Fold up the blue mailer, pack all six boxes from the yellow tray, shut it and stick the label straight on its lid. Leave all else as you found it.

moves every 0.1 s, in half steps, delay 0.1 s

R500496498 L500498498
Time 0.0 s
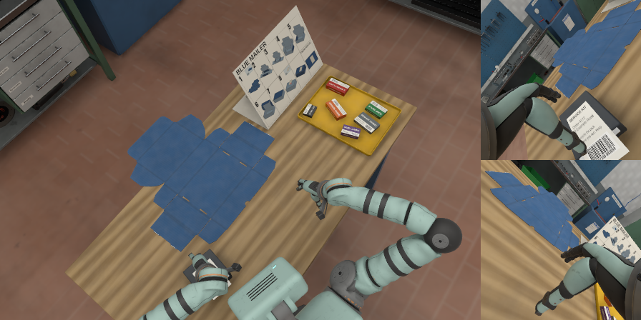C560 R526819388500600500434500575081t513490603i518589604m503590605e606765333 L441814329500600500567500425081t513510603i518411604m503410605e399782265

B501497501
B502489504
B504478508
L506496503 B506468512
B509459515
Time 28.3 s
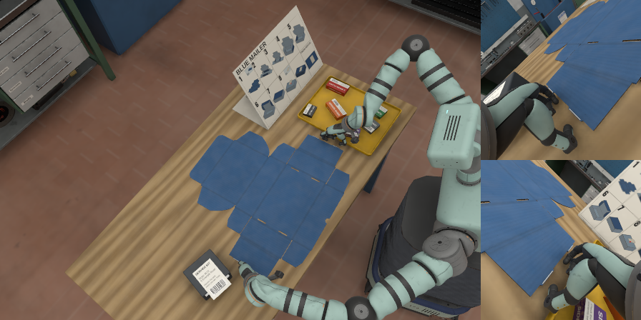C560 R558854461503599483411510544029t513511591i513567591m506536562e625772503 L474854333512599507570496429029t513489590i513432591m505463563e554807293

R499500494501488510500 L510496512504500499500
R499500494499488510500 L510496512505500497500
R501500494495492507500i500501501 L509496509507500497500i500500501
R499498494493496505500 L507496509507502495500
R499496494493496503500t499500499 L507492509507504497500
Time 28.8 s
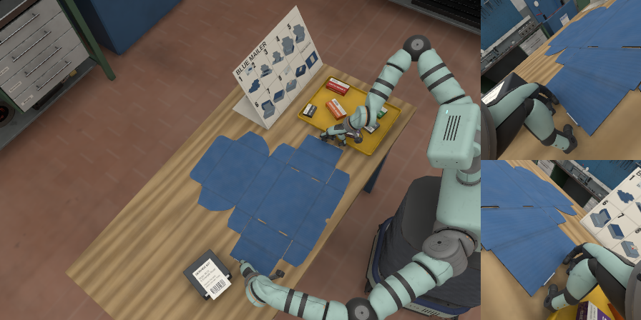C560 R557854460496598482407503536028t513511591i513567591m506536562e628774506 L475854334515598511571497429028t513489590i513433591m505463563e554807292

R499492494495496503500 L506490511504504499500
R501486494495498503500i499503502 L506486511505502497500
R501482492493498503500 L506482511507504497500i500498500
R499480492493496505500i500503501 L508480511507504497500i500497500
R497478492493496505500 L508478511507504495500
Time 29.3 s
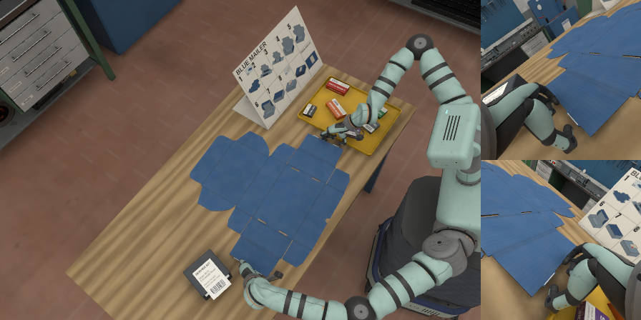C560 R557852460493597477407502537028t513511590i513567592m506536562e631775507 L475851334518597516571499429028t513489590i513434591m505463563e554807293

R495474489491496507500 L510476514509504493500i500497501
R494470487489496508500 L510474516511504494500
R492470483487496508500t501500500 L511472520513504492500
R489472480487496508500 L515472522514504490500
R487472476485498508500 L517474525514502490500
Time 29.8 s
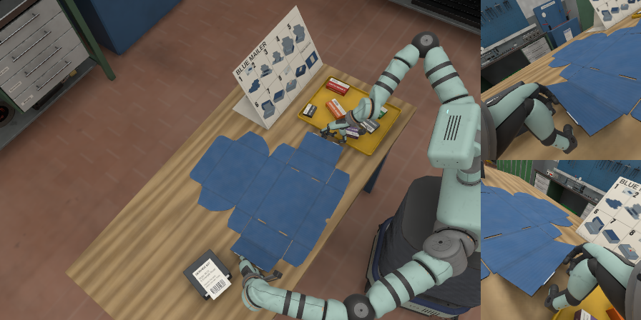C560 R556845458486594468407499536028t513511590i513567591m506536562e635774509 L477844337524594525570501429028t513489590i513433590m505463563e553806294

R486476474484498510500e492500497 L518478527514502490500i499497502
R484480471486496510500 L518482527514502490500i499496503
R484484469487498508500i500503502 L520484529514502490500e497520508
R484488471487498506500 L520488529513504492500e499526508
R487490476487498506500i500503502 L517492523511502494500
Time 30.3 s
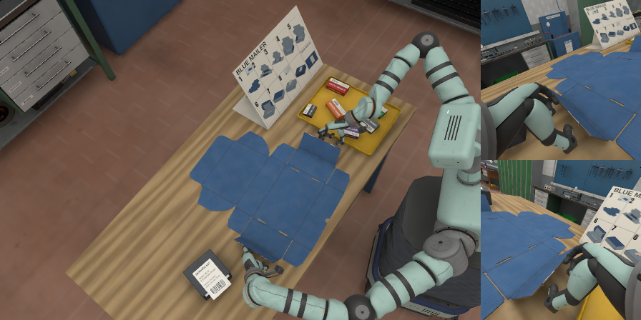C560 R551838451477587455407494536028t513511590i513568590m506536562e635774509 L482837344532587538571505429028t513489590i513433591m505463563e553807294

R497482492494498501500 L507482509503502496500i499496502
R509468509503498496500 L493468491496502501500
R524466532513498492500i500499500 L482464469487500508500i500500499
R534474543518500488500i500498499 L478470456482500512500i500502499
R526484530511500492500 L486482470487500508500i500503499
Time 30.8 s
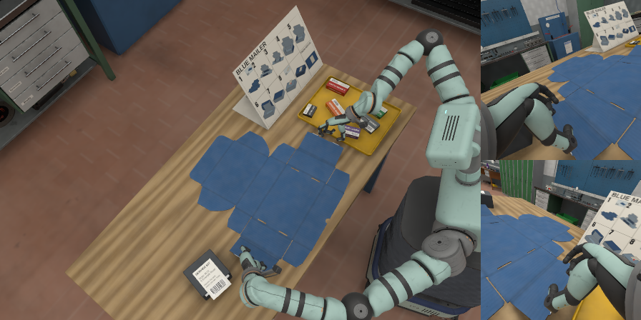C560 R553832454480588457407496535029t513511590i513569592m506536562e638771509 L479831341531588535570504429030t513489590i512430592m505463563e552805295

Li500502499
R502498502502500498500i500499500
R500498500
hold
hold
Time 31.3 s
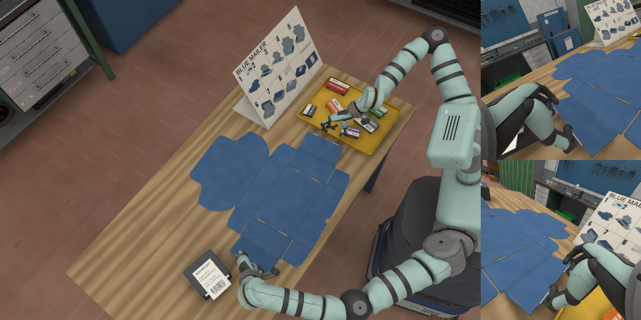C560 R555831456483590461406497535028t513511590i513568591m506536562e642769509 L477830338529590532570503429029t513489590i513432591m505463563e551803297

Lt501503504i500494503m500499504
Lt502514509i500481505m499490520
Lt501526508i503467501m498461533
Lt500534499i505468497m498435525
Lt499529490i505479494m499436507
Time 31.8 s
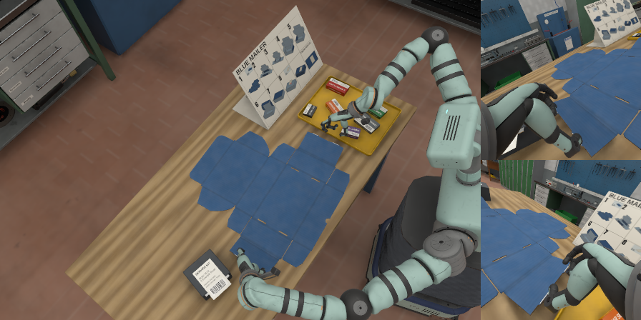C560 R555831456483590461406497535028t513511590i513568591m506536562e642769509 L477830338529590532570503429070t514507600i514407596m504443592e551803297

Lt499517490i503489495m500460494
hold
Lt499502497i500497499
hold
Rt511506503i500505502m499500505
Rt533522502i501523506m498509526
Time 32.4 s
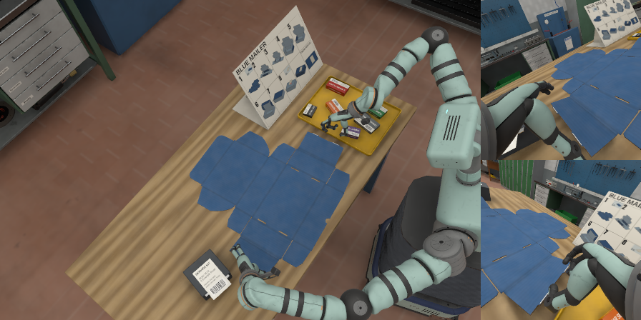C560 R555831456483590461406497535028t513511590i513568591m506536562e642769509 L477830338529590532570503429081t513531589i518390590m503390591e551803297

Rt543539492i504538500m498545542
Rt534553478i506541491m498582524
Rt508555471i507526489m500582496
Rt491541476i506513491
Rt486524485i504507493
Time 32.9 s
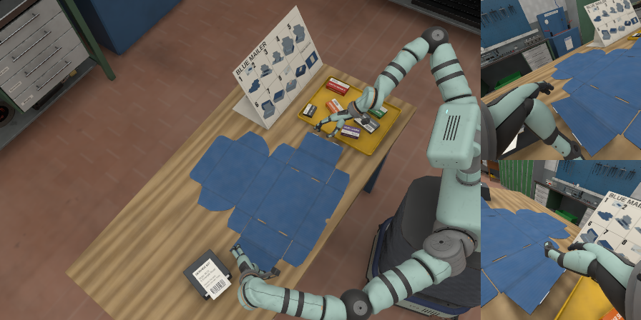C560 R555831456483590461406497535035t562563576i518613589m503609601e642769509 L477830338529590532570503429081t513531589i518390590m503390591e551803297

Rt492509494i502505495m500506494
R502498500500498500500t494504499 Lt500498503i500504503m500502502
R503500508504492501500t496502500 L507496507495500503500t500492507i500509507m500508507
R504502517508484499500t497501501 L510496516491498509500t500489509i500513509m500512509
R507502521510478499500 L511496520488498512500t500490507i500512509m500512509
